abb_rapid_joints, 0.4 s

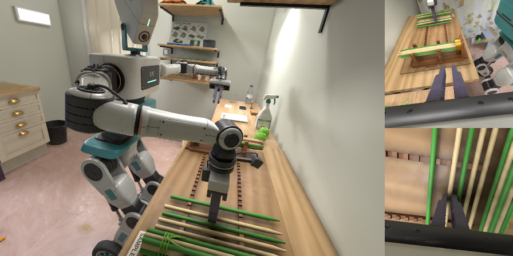R joints 88 59 -97 81 -90 81 -157, 509 -406 39, 0 0 -100, -2 -100 0, 11. L joints 102 75 -102 87 -32 81 -84, 441 282 217, -2 -82 -58, -100 2 0, 16. Torso joints 308. Base. Camera 495 -810 467, -16 91 -38, 98 20 8
T_ROB_R: MoveAbsJ [88.2,59.0,-97.4,80.7,-89.7,81.2,-157.3], vmax, fine, tool0;
T_ROB_R: g_MoveTo 11.1;
T_ROB_L: MoveAbsJ [102.0,74.8,-102.5,87.1,-32.4,81.1,-84.5], vmax, fine, tool0;
T_ROB_L: g_MoveTo 16.0;
Set_torso [308.5];
Set_base [0.0,0.0,0.0];

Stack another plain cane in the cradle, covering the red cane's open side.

T_ROB_R: MoveAbsJ [93.3,55.4,-96.3,82.8,-86.6,86.0,-151.9], vmax, fine, tool0;
T_ROB_R: g_MoveTo 8.3;
T_ROB_L: MoveAbsJ [101.4,74.9,-101.8,87.1,-32.6,81.1,-84.4], vmax, fine, tool0;
Set_torso [309.4];
Set_base [-0.1,0.0,0.0];
